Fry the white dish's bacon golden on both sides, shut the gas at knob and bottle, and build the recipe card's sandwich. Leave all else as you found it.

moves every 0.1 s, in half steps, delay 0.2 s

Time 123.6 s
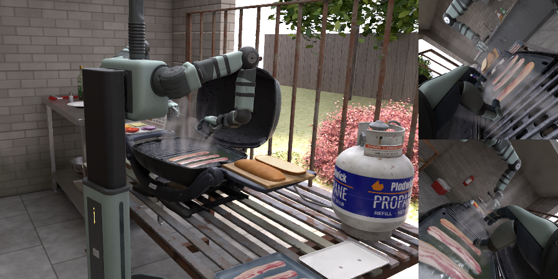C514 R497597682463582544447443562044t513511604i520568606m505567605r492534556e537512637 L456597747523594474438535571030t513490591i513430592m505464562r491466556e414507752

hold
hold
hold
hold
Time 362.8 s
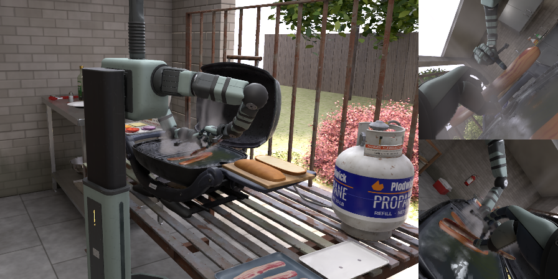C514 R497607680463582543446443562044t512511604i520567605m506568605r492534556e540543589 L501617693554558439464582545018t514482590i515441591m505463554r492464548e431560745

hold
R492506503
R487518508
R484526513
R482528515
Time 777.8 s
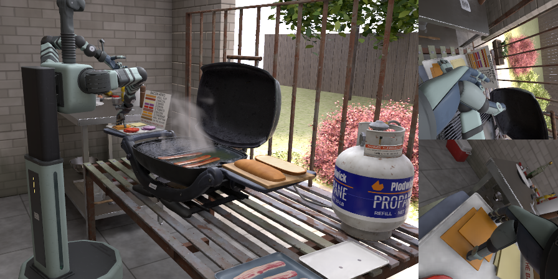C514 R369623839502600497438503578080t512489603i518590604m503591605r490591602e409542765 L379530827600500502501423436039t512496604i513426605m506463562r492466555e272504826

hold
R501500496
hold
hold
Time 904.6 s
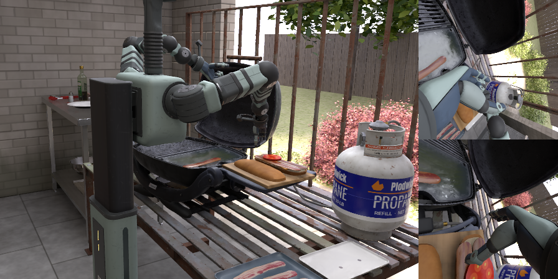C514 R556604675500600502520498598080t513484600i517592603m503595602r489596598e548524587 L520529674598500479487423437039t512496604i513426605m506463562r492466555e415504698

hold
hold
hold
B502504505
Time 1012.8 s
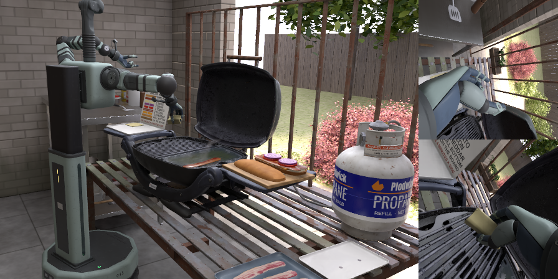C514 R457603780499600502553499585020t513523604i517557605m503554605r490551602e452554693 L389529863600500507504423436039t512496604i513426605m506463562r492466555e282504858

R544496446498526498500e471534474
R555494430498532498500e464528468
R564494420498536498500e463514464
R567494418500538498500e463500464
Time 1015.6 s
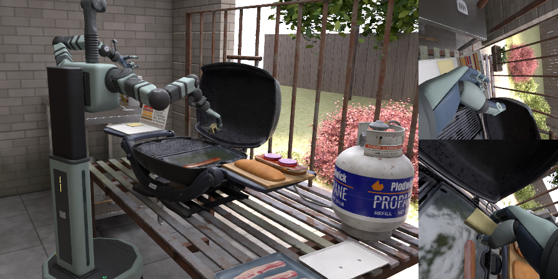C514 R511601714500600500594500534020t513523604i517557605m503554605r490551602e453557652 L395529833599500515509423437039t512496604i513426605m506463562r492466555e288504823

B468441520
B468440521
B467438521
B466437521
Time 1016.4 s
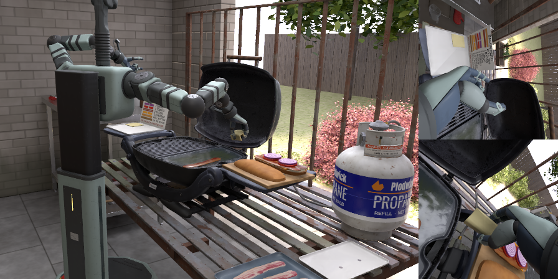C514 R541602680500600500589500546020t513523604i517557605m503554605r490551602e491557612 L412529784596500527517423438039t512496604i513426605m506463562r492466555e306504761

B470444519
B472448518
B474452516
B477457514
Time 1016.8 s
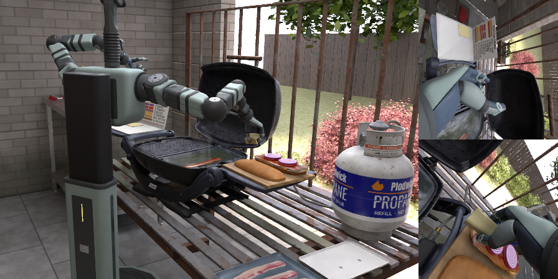C514 R556602667500600500586500551020t513523604i517557605m503554605r490551602e511557596 L421529763595500532521423439039t512496604i513426605m506463562r492466555e317504734

B479462513
B482467511
B485473509
B488479507
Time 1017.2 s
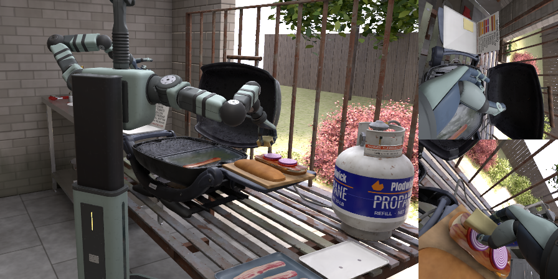C514 R566602659500600500584500554020t513523604i517557605m503554605r490551602e525557585 L427529751593500536523423440039t512496604i513426605m506463562r492466555e325505715

B491485505
B495491503
hold
hold
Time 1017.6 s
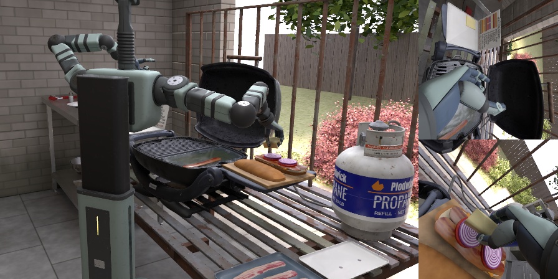C514 R570602655500600500584500555020t513523604i517557605m503554605r490551602e531557581 L430529744593500537524423440039t512496604i513426605m506463562r492466555e329505707

R499508506e500496500
R503520508502500498500e499488496
R505524503e499488494
R502522502e500500500
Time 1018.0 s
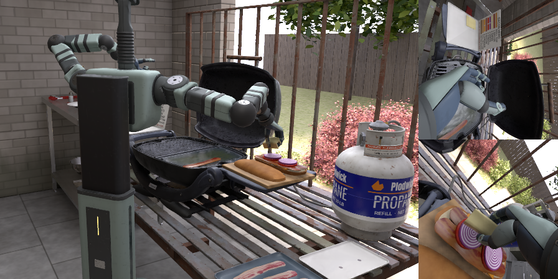C514 R570604657501600500583499555020t513523604i517557605m503554605r490551602e530556580 L430529745593500537524423441039t512496604i513426605m506463562r492466555e329504707

R500518502e500502500
R498514500
R498508498
hold
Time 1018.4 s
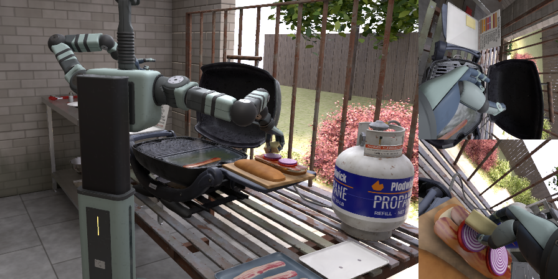C514 R571609657501600501583499555020t513523604i517557605m503554605r490551602e530556580 L430529745593500537524423440039t512496604i513426605m506463562r492466555e329504707

R498498498
hold
hold
hold
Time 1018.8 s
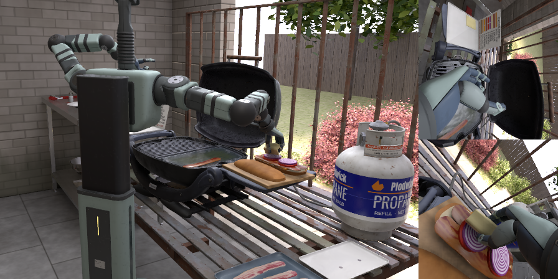C514 R571609657501600501583499555020t513523604i517557605m503554605r490551602e530556580 L430529745593500537524423441039t512496604i513426605m506463562r492466555e329504707

R496498501
R494498501
hold
hold
hold
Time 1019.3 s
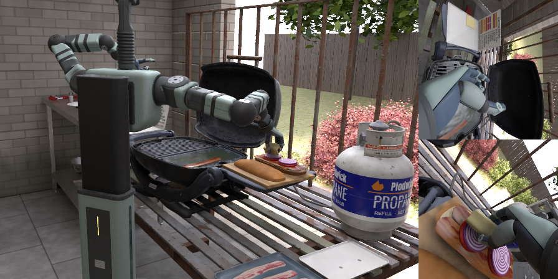C514 R571609658501600501583499555020t513523604i517557605m503554605r490551602e530556580 L430529745593500537524423441039t512496604i513426605m506463562r492466555e329504707

R498500498t500499500i500501500m500501500r500501501
R498502498t500495501i500505501m500506501r500508501
R498502498t500490500i500509500m500511500r500514500
R498502498t500490500i500510500m500512500r500512500
R498502498t500492500r500511499
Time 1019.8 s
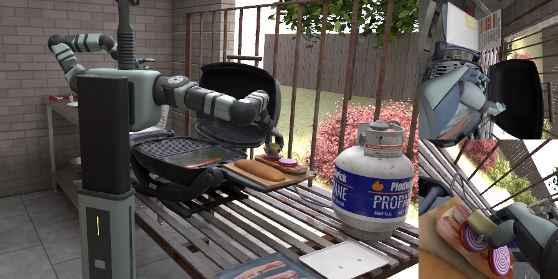C514 R571609658501600501583498555029t513519605i517561606m503559606r490557603e530556580 L430529745593500537524423440039t512496604i513426605m506463562r492466555e329504707

R498502498t500496500r500506500
hold
hold
hold
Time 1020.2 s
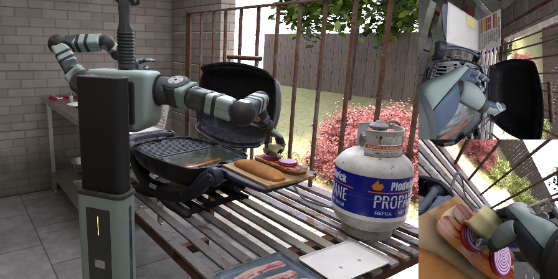C514 R571610658501600501583499555043t513511604i517568605m503567605r490567602e530556580 L430529745593500537524423440039t512496604i513426605m506463562r492466555e329504707

hold
Rt500502500i500498500m500498500r500498500
R496498499t500506500i500495500m500495500r500495500
R495498497t500509500i500491500m500491500r500491500
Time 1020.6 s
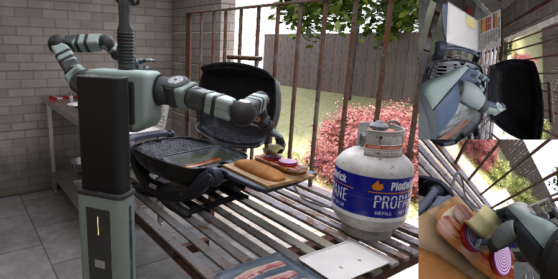C514 R571610658501600501583499555042t513512604i517567605m503567605r490567602e530556580 L430529745593500537524423441039t512496604i513426605m506463562r492466555e329504707

R493498495t500510500i500489500m500490500
R493498495t500503500i500498500m500499500
R493498497t500503499i500501499r500498500
R493498497t500504499i500500499m500501499r500499500
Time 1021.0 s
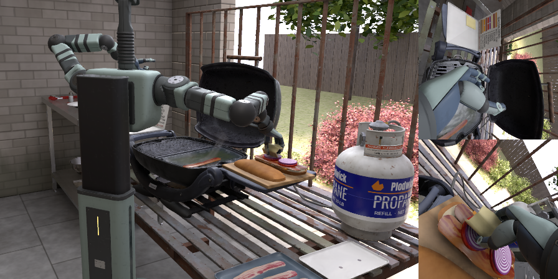C514 R570610657501600501583498555027t513520604i517559605m503559605r490559602e530556579 L430529745593500537524423440039t512496604i513426605m506463562r492466555e329504707

R495498495t500506499i500496499m500497499r500497500
R495498495i500496500r500495500
hold
hold
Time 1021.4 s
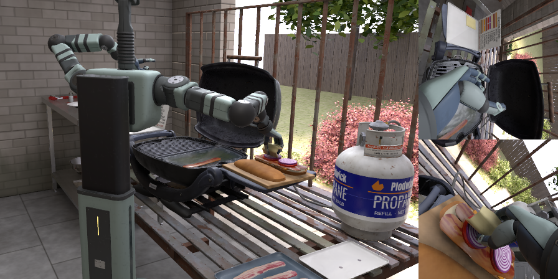C514 R569610657501600501583499555021t513524604i517557604m503558604r490557602e529556579 L430529745593500537524423441039t512496604i513426605m506463562r492466555e329504707

Ri500499500m500499500r500498500
hold
Rt500502500i500499500
Ri500499500m500499500
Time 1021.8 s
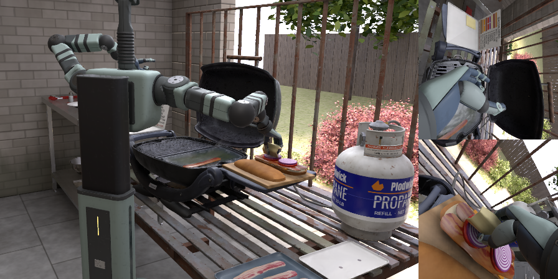C514 R569610657501600501583499555019t513525604i517556605m503557604r490553602e529556579 L430529745593500537524423440039t512496604i513426605m506463562r492466555e329504707

Rr500499500
Ri500498500m500498500
R493494497t500502499r500499500
R491490495r500499500
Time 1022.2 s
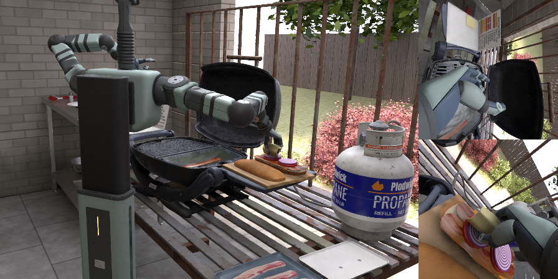C514 R569610656501600501583499555017t513526604i517555605m503556604r490552602e529556579 L430529745593500537524423440039t512496604i513426605m506463562r492466555e329504707

R488492492t500502500i500499500r500499500
R486496490
R484498490r500505500
R484500490t500496501i500502501m500501501r500505500
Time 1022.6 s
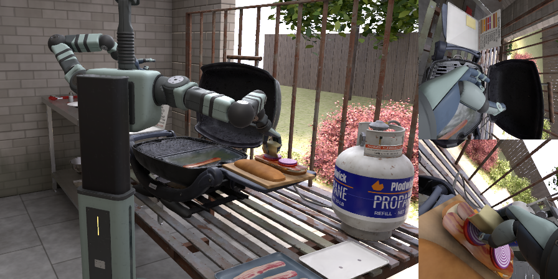C514 R567609655501600501583498555014t513527604i517554605m503555604r490551602e528557577 L430529745593500537524423441039t512496604i513426605m506463562r492466555e329504707

R487502492
R493502495
hold
hold
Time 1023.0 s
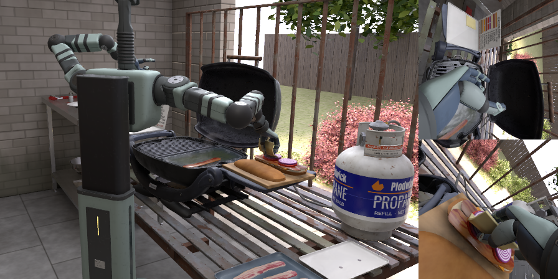C514 R565610654501600501583498555019t513524604i517556606m503556605r490556602e527557576 L430529745593500537524423440039t512496604i513426605m506463562r492466555e329504707

hold
hold
R498496498t500503500i500496500m500496500r500496500
R496494499t500505500i500494500m500495500r500494500
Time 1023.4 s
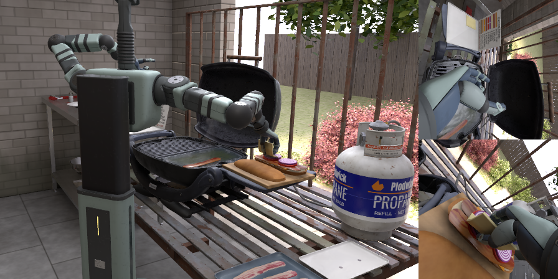C514 R565610654501600501583499555020t513523604i517556606m503556605r490556602e527557576 L430529745593500537524423441039t512496604i513426605m506463562r492466555e329504707

R493494497m500495500
Rt500499500i500494500m500495500r500494500
R495498495t500498500i500494500m500494500r500494500
R495498495i500494500m500494500r500494500
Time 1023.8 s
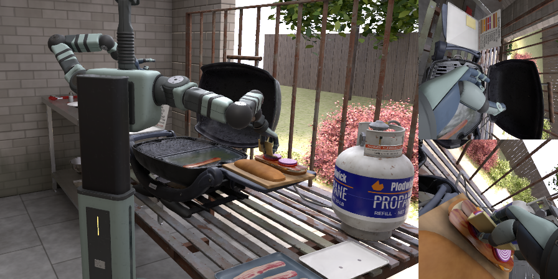C514 R564609654501600501583498555012t513526605i517550606m503552606r490550602e526557576 L430529745593500537524423441039t512496604i513426605m506463562r492466555e329504707

R495498495i500493499m500494499r500494500
R495498497m500493499
Rt500506499i500497499m500498499r500495500
Rt500509498i500498499m500499499
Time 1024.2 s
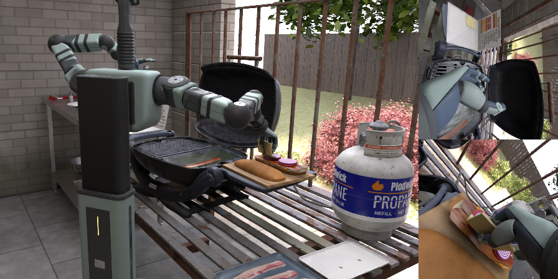C514 R564609653501600501583498555008t513523605i517542605m503545606r490543603e526558575 L430529745593500537524423440039t512496604i513426605m506463562r492466555e329504707

hold
Rt500507498i500498499m500498499r500498499
Ri500497499
Rr500498499
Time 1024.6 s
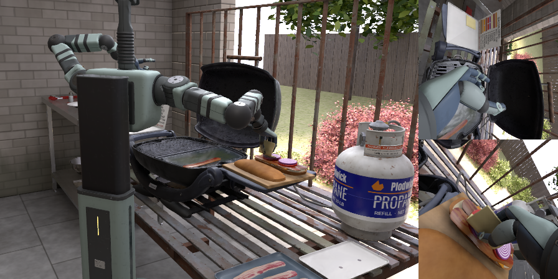C514 R564609653501600501583498555004t513527604i517542605m503545605r489540603e526557575 L430529745593500537524423440039t512496604i513426605m506463562r492466555e329504707

Ri500496499
Rr500499500
R498498500
R500488502
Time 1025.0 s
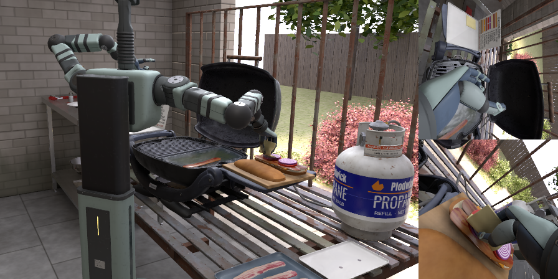C514 R564609653501600501583498555003t513527604i518542605m503544604r489539602e526557575 L430529745593500537524423441039t512496604i513426605m506463562r492466555e329504707

R505478503
R509476507
R512476508e514480512
R509478507e512480510
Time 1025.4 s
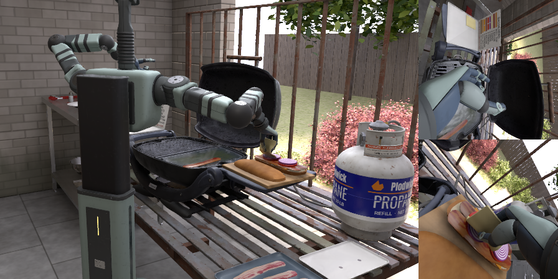C514 R566605654501600501583498555002t513527604i518541605m503543604r489539602e528556577 L430529745593500537524423441039t512496604i513426605m506463562r492466555e330504707

R502480502e507486505
R495484497e502488500
R489490494e497490496
R485494492e495494493
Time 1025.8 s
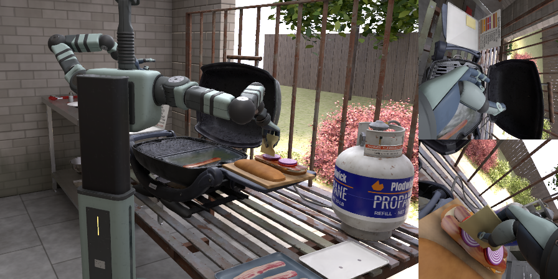C514 R566601655501600501583499555002t513527604i518541605m503543604r489539603e529553578 L430529745593500537524423440039t512496604i513426605m506463562r492466555e329504707

R484498490e494492491
Re497494492
R495496497
hold
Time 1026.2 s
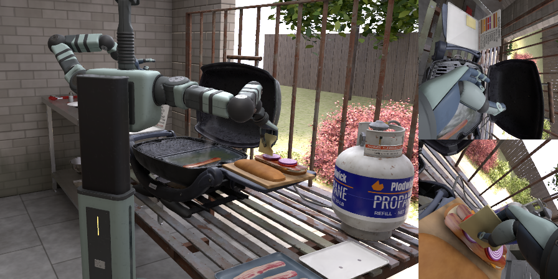C514 R564601653501600501583499555002t513527604i518541605m503543604r489539603e528551576 L430529745593500537524423441039t512496604i513426605m506463562r492466555e329504707

hold
hold
R498504498
R497508496
R499510494t501505499i499496498r500499499
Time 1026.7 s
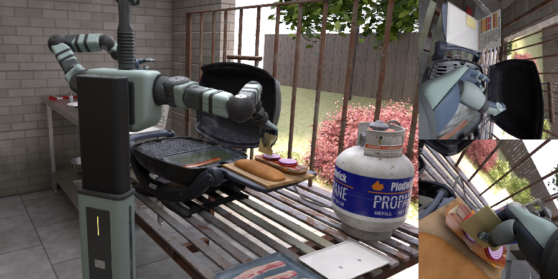C514 R564601653501600501583499555002t513527604i518541605m503543604r489539603e528551576 L430529745593500537524423441039t512496604i513426605m506463562r492466555e329504707

R501510496
R505508503
R510506509
R514506510
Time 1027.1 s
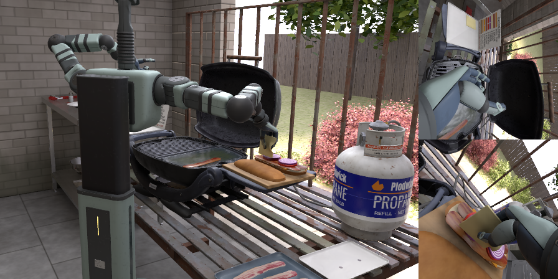C514 R565604653501600501584499555002t513527604i517541605m503543604r489539602e527552576 L430529745593500537524423440039t512496604i513426605m506463562r492466555e329504707

R513508508
R512512508
R511514506
R509514505
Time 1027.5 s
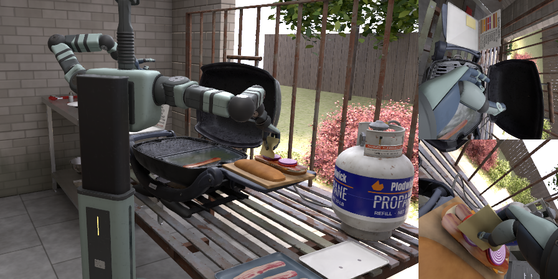C514 R568605655501600501584498555002t513528604i517542605m503543604r489539602e529551578 L430529745593500537524423441039t512496604i513426605m506463562r492466555e329504707

R505510503
R500504502
hold
R498498498
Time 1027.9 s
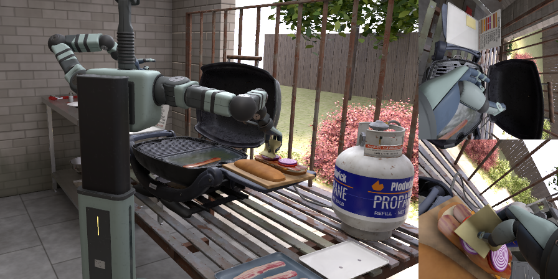C514 R570608657501600501583499555002t513528604i517542605m503543604r489539602e530551579 L430529745593500537524423441039t512496604i513426605m506463562r492466555e329504707

hold
hold
R500500500
Rt499505499i500495498
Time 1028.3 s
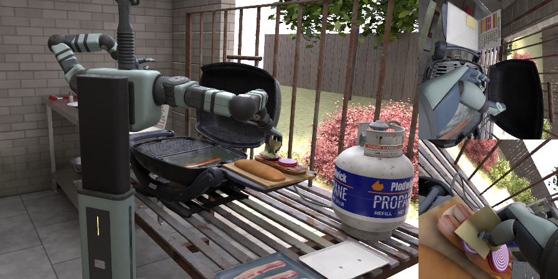C514 R570608657501600501583499555002t513528604i517542605m503543604r489539602e530551579 L430529745593500537524423440039t512496604i513426605m506463562r492466555e329504707

R500498502
R502498502
hold
hold
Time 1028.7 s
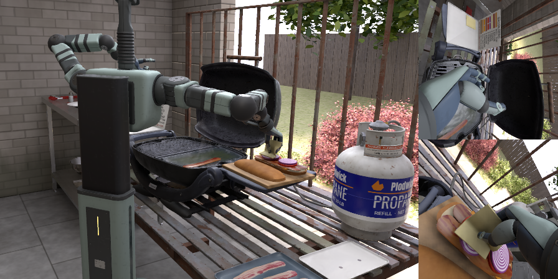C514 R570609657501600501583499555002t513528604i518541605m503543604r489539602e530551579 L430529745593500537524423440039t512496604i513426605m506463562r492466555e329504707

hold
R498498500t500503499i500498499
Rt500500499i499500500r500499500
R500498500t500499500i500501500m500501500r500501500
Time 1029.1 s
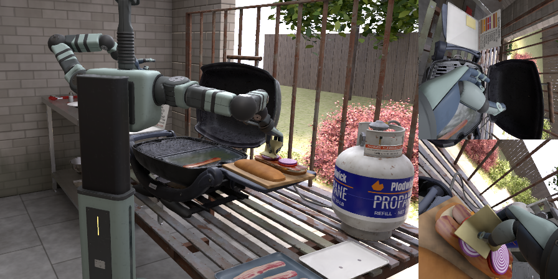C514 R571609657501600501583499555002t513527604i518541605m503543604r489539602e530551579 L430529745593500537524423441039t512496604i513426605m506463562r492466555e329504707

R500498500t500499500i500501500
R500498500t500499500i500501500m500502500r500502500
R500498500t500499500i500502500m500502500r500502500
R500498500t500495500i500506500m500506500r500505500
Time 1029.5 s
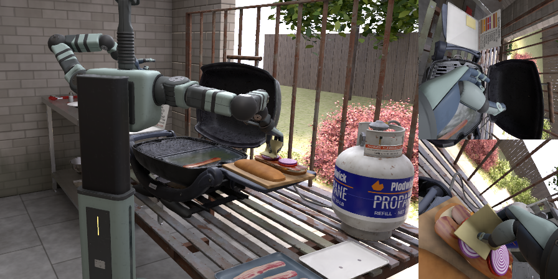C514 R571609657501600501583499555006t512525604i518543605m503545604r489541602e531551580 L430529745593500537524423441039t512496604i513426605m506463562r492466555e329504707

R500498500t500491500i500513500m500511501r500511500
Rt500490500i500515500m500514501r500514500
R500498500t500489500i500516500m500514501r500515500
Rt500489500i500514500m500513500r501515500
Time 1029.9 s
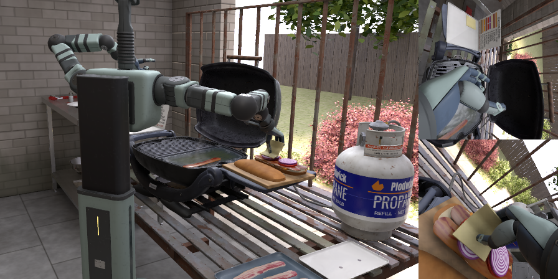C514 R572609658501600501583499555023t512518604i518554605m503554605r489550602e531551580 L430529745593500537524423441039t512496604i513426605m506463562r492466555e329504707

R498498500t500489500i500513500m500512500r501516500
R498498500t500489500i500512500m500512500r501516500
R500498500t500488500i500511500m500512500r500515500
R500498500t500488500i500511500m500512500r500513500
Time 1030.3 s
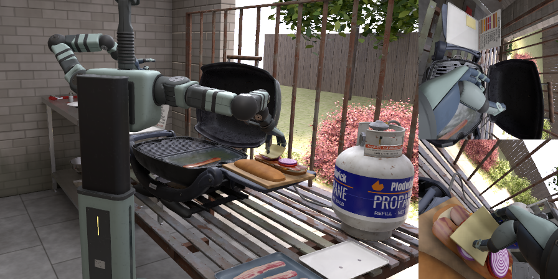C514 R572609658501600501583499555051t512506604i518570605m503569605r490569602e531551580 L430529745593500537524423440039t512496604i513426605m506463562r492466555e329504707

R500498500t500488499i500511500m500512500r500512500
R500498500t501489498i500510500m500512500r500511500
R500498500t501489496i500511498m500512499r500511498
R500498500t500489495i500511496m500511497r500511496
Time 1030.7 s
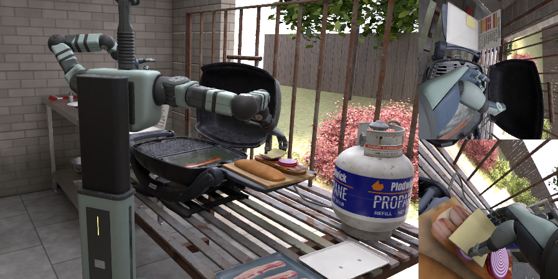C514 R573609658501600501583499555080t513490603i518586605m503586606r490586603e531551581 L430529745593500537524423440039t512496604i513426605m506463562r492466555e329504707

R500498500t500493496
Rm500504497r500505498
R500498500t500501500
Rt502501501i500503498
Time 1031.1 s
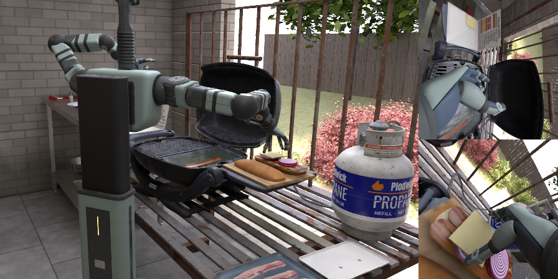C514 R573609659501600501583499555080t513482599i518592603m503595603r489595599e532551581 L430529745593500537524423441039t512496604i513426605m506463562r492466555e329504707

R500498500i500503498
Ri500503498
Rt499501500i500503498
Ri500503498
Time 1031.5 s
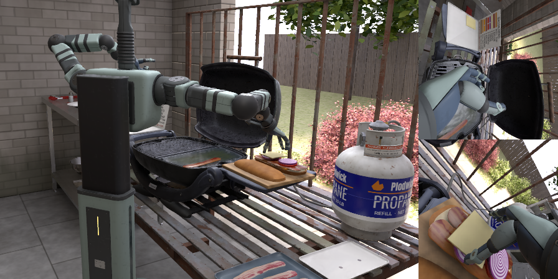C514 R573609659501600501583499555080t514484600i517592603m503595602r489596599e532551581 L430529745593500537524423441039t512496604i513426605m506463562r492466555e329504707

Ri500503498
R498494498
R496478499
R492462503500498500500
R474464527500488500500
R452474551500476500500
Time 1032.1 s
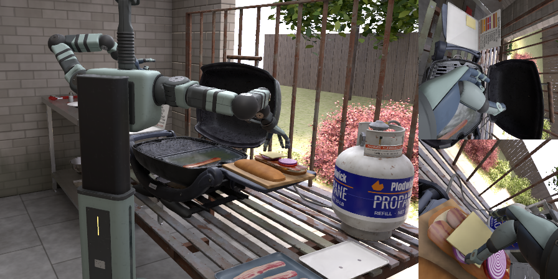C514 R572604660501600501583499556080t513484600i517591603m503595602r489596599e532550582 L430529745593500537524423440039t512496604i513426605m506463562r492466555e329504707

R437486569500470500500
R430496577500466500500
R428500577500464500500
R428500577500464500500
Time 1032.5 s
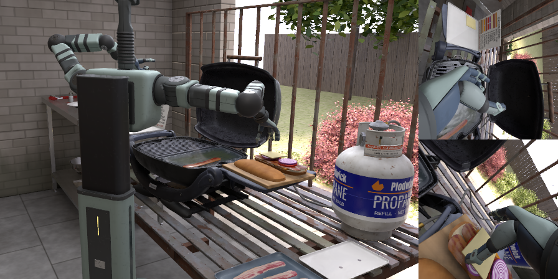C514 R559601675501600501567499574080t513484600i517591603m503595602r489596599e537548589 L430529745593500537524423441039t512496604i513426605m506463562r492466555e330504707

R428500577502464500500
R428500577502464500500
R428500577500464500500
R430500577500466500500
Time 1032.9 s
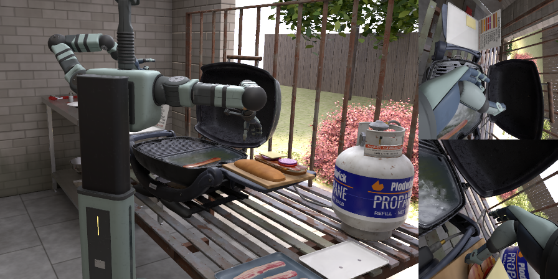C514 R544602692501600502544498590080t513484600i517591603m503595602r489596599e542544602 L430529745593500537524423440039t512496604i513426605m506463562r492466555e329504707

R428502577500466502500
R428500577500464502500
R428500577502464500500
R430500577502464500500e498494585
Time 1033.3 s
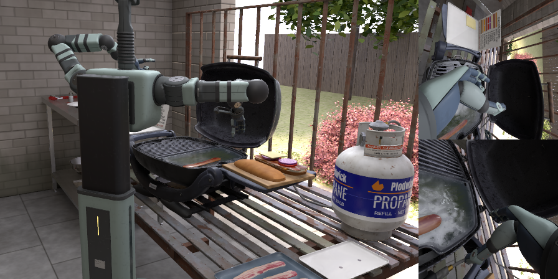C514 R529602710500600501519499598080t513484600i517591603m503595602r489596599e545540620 L430529745593500537524423441039t512496604i513426605m506463562r492466555e329504707

R430500577500464500500
R430500577500466500500
R428500577502466500500
R428500577502464500500
